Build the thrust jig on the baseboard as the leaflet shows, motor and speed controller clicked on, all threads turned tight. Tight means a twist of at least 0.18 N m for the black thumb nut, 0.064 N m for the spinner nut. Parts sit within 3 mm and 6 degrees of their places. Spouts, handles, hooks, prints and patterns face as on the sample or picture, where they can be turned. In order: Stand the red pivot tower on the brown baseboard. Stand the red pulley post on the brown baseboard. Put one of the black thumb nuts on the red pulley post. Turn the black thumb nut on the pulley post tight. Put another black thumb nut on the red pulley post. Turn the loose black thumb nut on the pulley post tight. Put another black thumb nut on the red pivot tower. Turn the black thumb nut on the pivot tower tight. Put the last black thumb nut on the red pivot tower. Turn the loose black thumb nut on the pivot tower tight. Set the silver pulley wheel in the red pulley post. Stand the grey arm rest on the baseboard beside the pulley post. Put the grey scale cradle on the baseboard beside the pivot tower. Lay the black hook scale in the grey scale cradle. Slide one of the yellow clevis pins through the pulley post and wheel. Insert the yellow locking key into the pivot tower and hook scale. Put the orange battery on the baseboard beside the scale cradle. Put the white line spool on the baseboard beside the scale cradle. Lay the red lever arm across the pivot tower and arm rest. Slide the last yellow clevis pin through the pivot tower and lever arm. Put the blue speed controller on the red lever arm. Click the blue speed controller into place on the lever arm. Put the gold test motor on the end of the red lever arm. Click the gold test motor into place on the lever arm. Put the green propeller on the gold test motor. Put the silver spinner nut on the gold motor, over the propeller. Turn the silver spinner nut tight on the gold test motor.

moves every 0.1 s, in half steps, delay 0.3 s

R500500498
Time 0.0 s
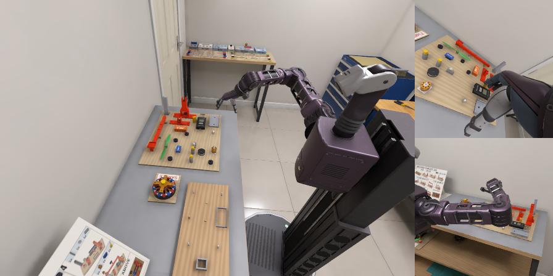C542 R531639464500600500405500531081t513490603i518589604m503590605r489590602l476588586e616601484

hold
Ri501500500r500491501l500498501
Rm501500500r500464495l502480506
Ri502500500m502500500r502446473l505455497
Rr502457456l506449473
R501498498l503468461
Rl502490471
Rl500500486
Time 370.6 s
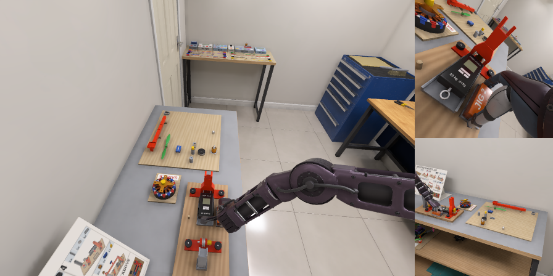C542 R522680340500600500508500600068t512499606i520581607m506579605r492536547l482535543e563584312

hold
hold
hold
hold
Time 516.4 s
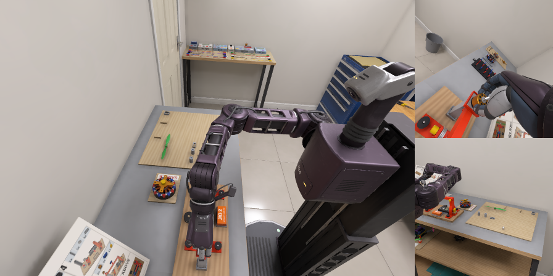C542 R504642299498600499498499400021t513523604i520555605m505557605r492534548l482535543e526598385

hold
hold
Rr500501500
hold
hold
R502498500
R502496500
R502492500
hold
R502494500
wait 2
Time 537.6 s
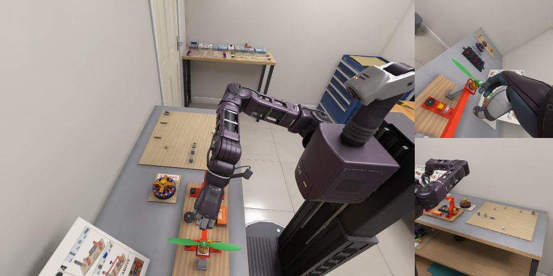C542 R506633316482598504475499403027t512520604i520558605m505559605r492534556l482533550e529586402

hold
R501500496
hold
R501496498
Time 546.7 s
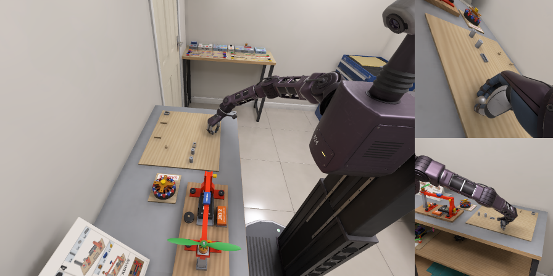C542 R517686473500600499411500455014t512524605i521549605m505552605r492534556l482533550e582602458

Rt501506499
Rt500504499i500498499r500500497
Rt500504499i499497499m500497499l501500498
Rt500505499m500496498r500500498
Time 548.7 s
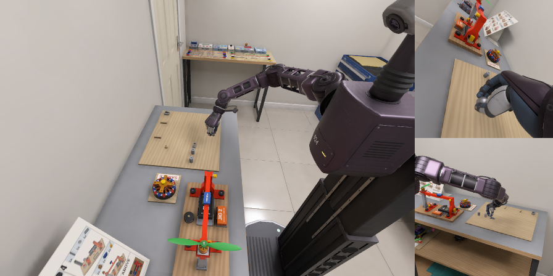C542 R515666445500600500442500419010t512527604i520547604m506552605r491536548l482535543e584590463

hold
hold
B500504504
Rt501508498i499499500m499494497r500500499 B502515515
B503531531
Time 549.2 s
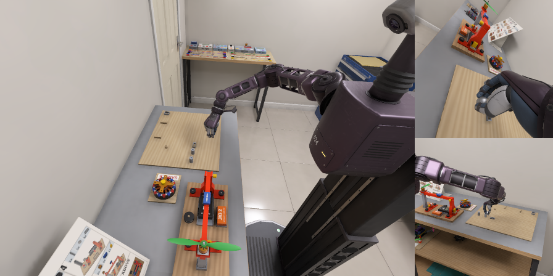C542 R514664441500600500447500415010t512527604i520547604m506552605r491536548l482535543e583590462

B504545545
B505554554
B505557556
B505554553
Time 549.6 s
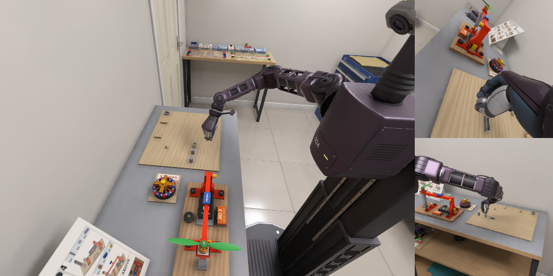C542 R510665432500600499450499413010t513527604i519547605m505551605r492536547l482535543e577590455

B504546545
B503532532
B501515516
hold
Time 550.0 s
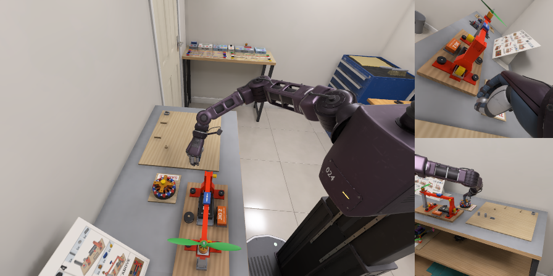C542 R494664388500600500465500406010t513527604i519547605m505551605r492536547l482535543e558590424

hold
hold
hold
hold
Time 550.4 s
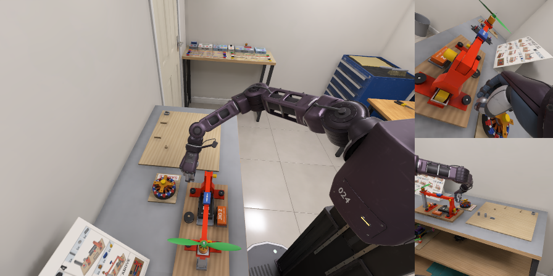C542 R491664372500600500471500404010t513527604i519547605m505551605r492536547l482535543e552590412

Rt499508498i500498499
hold
hold
R505480478500496500500
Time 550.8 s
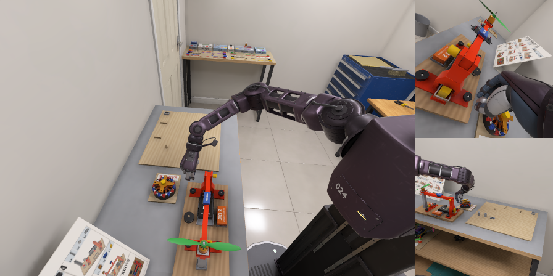C542 R491664373500600500470500404010t513527604i519547605m505551605r492536547l482535543e552590412

R507458453500490500500
R506438433502480501500
R504434427502470501500
R503436429502462501500
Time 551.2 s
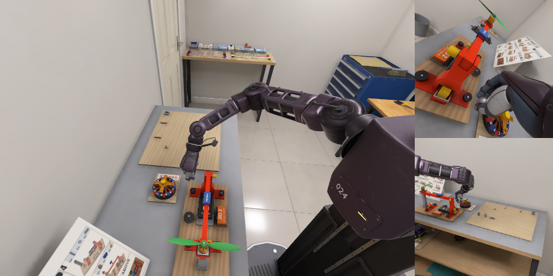C542 R492663372500600500471500404010t512526605i520547605m505551605r492536547l482535543e552590412

R502442435502460501500
R503448439502460501500
R505450437500458502500
R508452434500458502500
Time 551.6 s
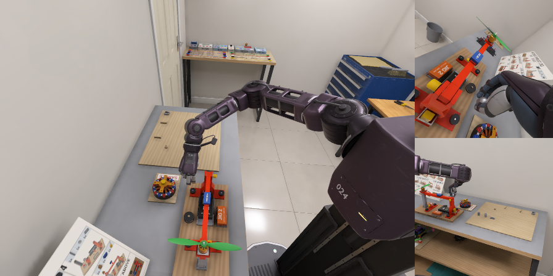C542 R492651359499600501489501401010t512526605i520547605m505551605r492536547l482535543e548587411

R510456432500460502500e458494465
R514458424500460502500e455492460
R518462415500460500500e451484454
R526466405500460498500e448476447
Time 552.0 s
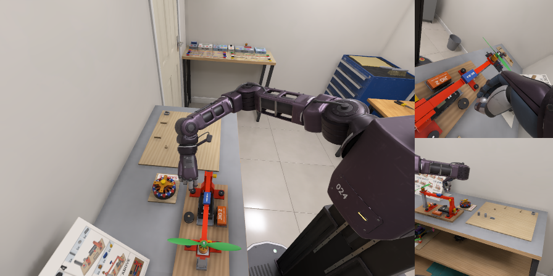C542 R493641347497600502517502401010t512526605i520547605m505551605r492536547l482535543e541587405

R531470395500460498500e446472439
R532478391499462496500e445472429
R531484393499462496500e447474421
R528486404499462496500e453470419
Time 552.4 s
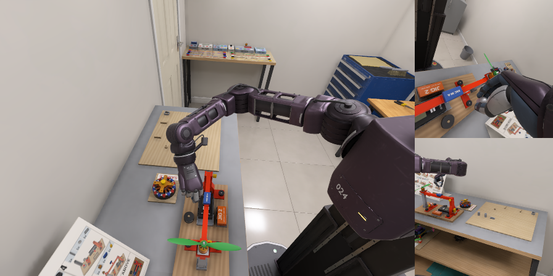C542 R496634331497600501543502410010t512526605i520547605m505551605r492536547l482535543e532584396

R523488418499460496500e458470416
R514490433500462498500t498508498e465468418
R509494446500464498500e473476424
R508506465500474500500e485490450
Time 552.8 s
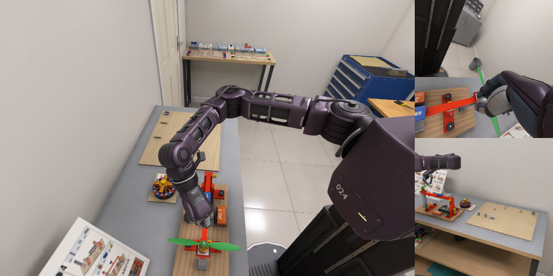C542 R502630311499600500566501425010t512526605i520547605m505551605r492536547l482535543e521578381

R505516480500484500500e492498469
R502516493t500506498i500500501m500496498r500500501l500500501
Rr500499501
R504500499t500504499m500497499r500499502
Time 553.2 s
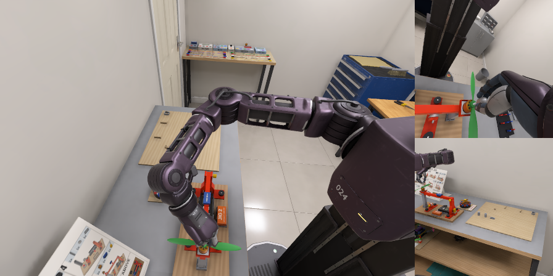C542 R504629300500600500582500442010t511526605i520547605m505551605r492536547l482535543e515574367

Ri500499499r500499502l501499502
Rt501504499
hold
hold
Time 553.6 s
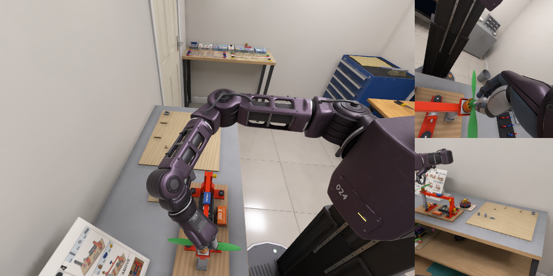C542 R504632299500600500583499445011t511527604i520547606m505552605r492535548l481535544e515574365

hold
hold
R502500500t500505498m500495498
hold
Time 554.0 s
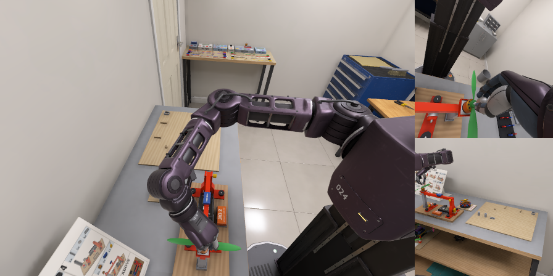C542 R504632299500600500583500445011t512526604i520547605m505552605r492535550l482534545e515574365

hold
hold
hold
hold
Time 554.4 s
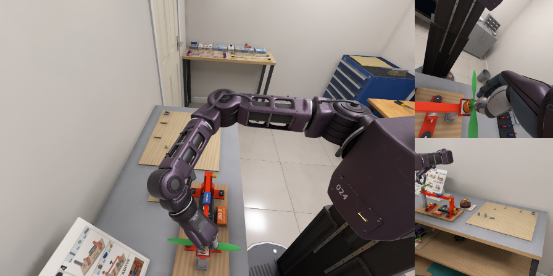C542 R504632299500600500583500445010t512526604i520547605m505552605r492535550l482534545e515574365

hold
R506502500501498496500
R507504502502498491500e498498492
R507506502
R504506499e499490496
R504506499
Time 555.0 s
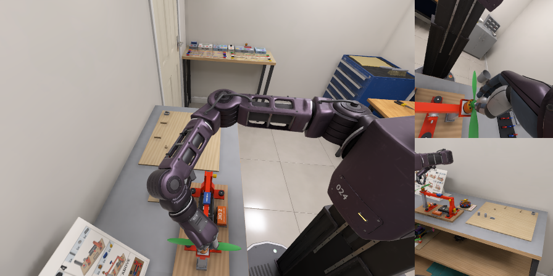C542 R504632300502600500584498445011t512526604i520547605m505552605r492535550l482534545e515574365

R501506498
R501508498
R501508498
R502506500
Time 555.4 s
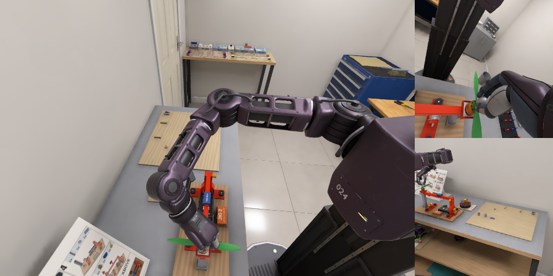C542 R505633300504600501584497445011t512526604i520547605m505552605r492535550l482534545e515573364

Rt500506499i500498500r500500499l500501499
Rt500505499
Rt500504500i500499500m500497499
Ri500501500r500500501l500500501
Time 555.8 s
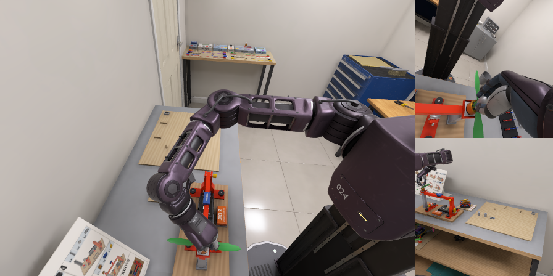C542 R505635300504600501584497445010t512526604i520547605m505551604r492535550l482534545e515574364

hold
Ri499500500
hold
hold
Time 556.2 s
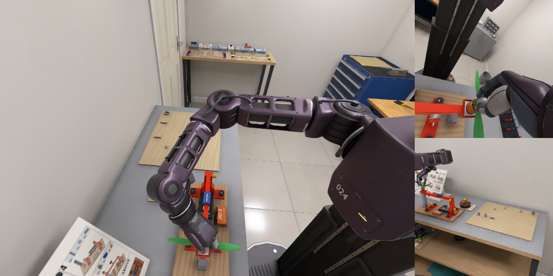C542 R504635300504600501584497445011t512526605i520547605m505552605r492535550l482534545e515574364

Rt500502500m500499500
Rt500501500i501500500m500499500
Rt500498500i501502500m500502500
Rt500496500i500505500m500504500
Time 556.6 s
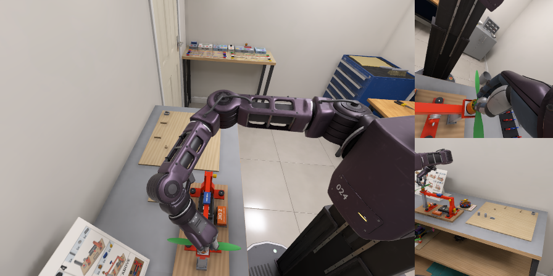C542 R504635300504600501584497445011t512526605i519547605m505552605r492535550l482534545e515574364

Rt500494499i500510500m500507499r500500501l500500501
Rt500496500m500504500r500499503
Rm500501500r500498503l500500502
Rr500499503
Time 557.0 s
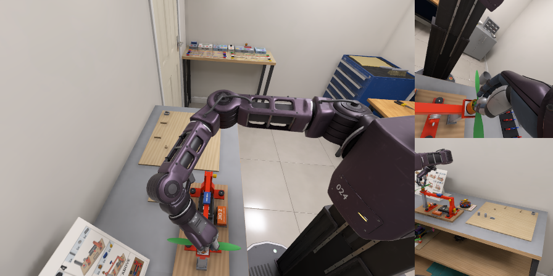C542 R504635300504600501584497445017t512523605i520550605m505555605r492535550l482534545e515574364

R503498497500494502500t501501500
R503498497504480507500r500500502l501499502e494478477
R503498495505466511500l501499502e492466467
R503496495505460513500r500500501
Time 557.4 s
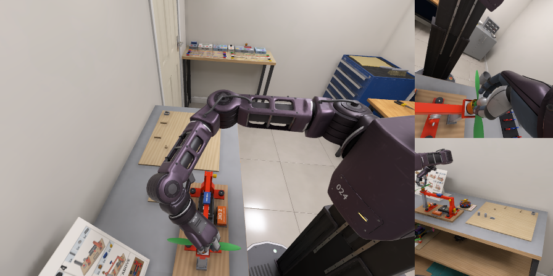C542 R504635300504600501584497445025t512520605i520557605m505558605r492534554l482534547e515574364

R505498497505462513500
R504498499503462514500e497462464
R504498499502462516500
R503496497502462516500e501460471
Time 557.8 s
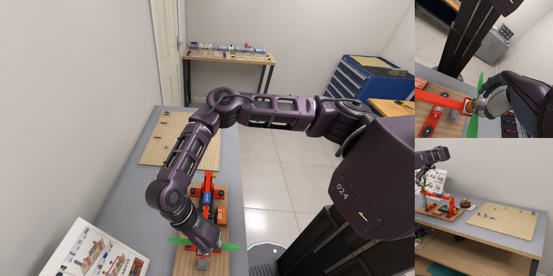C542 R504635300497600503594504465024t513521605i520557605m505557605r492534555l482533549e514570358

R505498497501462514500e501468473
R503498497501462514500
R504498499500462515500e502476483
R504498499498462515500
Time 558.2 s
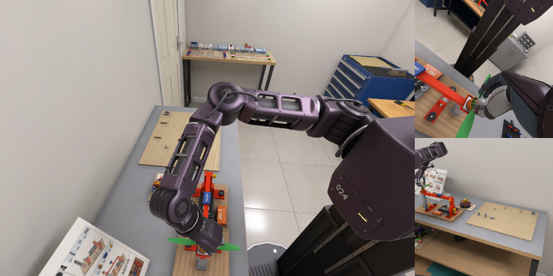C542 R504635300486599503598514490024t513521605i520557605m505557605r492534555l482533549e514563353

R504498499497462513500
R504498499497462513500
R502498500495460514500e504482499
R502498500495462514500
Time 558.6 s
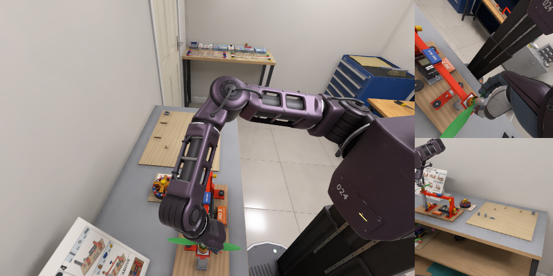C542 R504634300476597497596524515024t513521605i520557605m505557605r492534555l482533549e514558349

R504498499496470509500
R504498499497484505500
hold
hold
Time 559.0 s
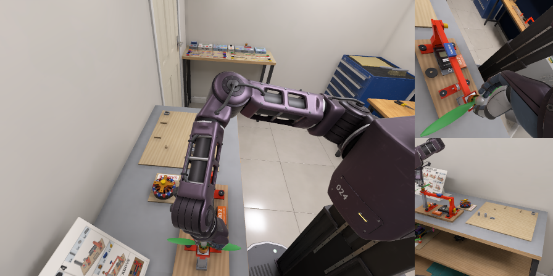C542 R504634299470594487586533539024t513521605i520557605m505557605r492534555l482533549e515556349

Rt500506500i500496500m500496500
R502500500500502500500
Ri500495500m500496500
Rt500503499i500499500m500499500
